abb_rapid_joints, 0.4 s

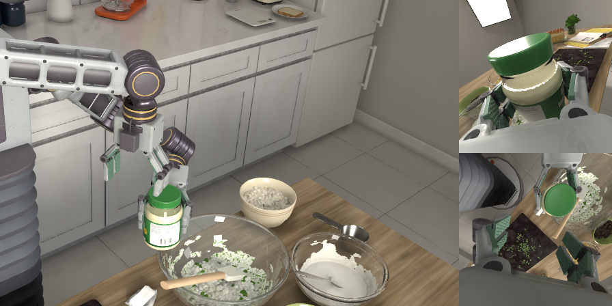R joints 130 -11 -114 67 -40 82 128, 498 194 338, -1 -1 -100, 89 46 -1, 95. L joints -24 42 21 131 94 -44 137, 503 268 201, 68 -69 -24, -71 -70 1, 81. Torso joints 435. Camera 1308 -429 1050, -57 63 -53, 69 72 11
T_ROB_R: MoveAbsJ [130.3,-10.9,-114.4,66.8,-40.2,82.3,127.7], vmax, fine, tool0;
T_ROB_R: g_MoveTo 94.9;
T_ROB_L: MoveAbsJ [-24.2,42.5,20.7,131.4,94.0,-44.3,136.9], vmax, fine, tool0;
T_ROB_L: g_MoveTo 80.5;
Set_torso [434.6];

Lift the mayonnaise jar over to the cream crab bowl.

T_ROB_R: MoveAbsJ [128.0,-16.3,-114.4,60.9,-40.5,82.3,128.1], vmax, fine, tool0;
T_ROB_L: MoveAbsJ [-19.6,44.6,13.9,131.8,92.1,-43.3,139.2], vmax, fine, tool0;
T_ROB_L: g_MoveTo 72.0;
